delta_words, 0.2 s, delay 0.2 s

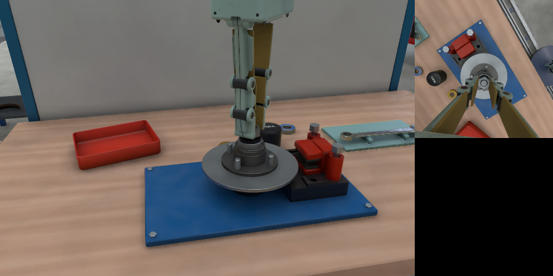R 66 226 526, 0 100 0, -52 0 -86, 28. Camera 372, -1 44 90, 100 3 0

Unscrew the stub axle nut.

R right 1 near 1 ccw 38 close 27
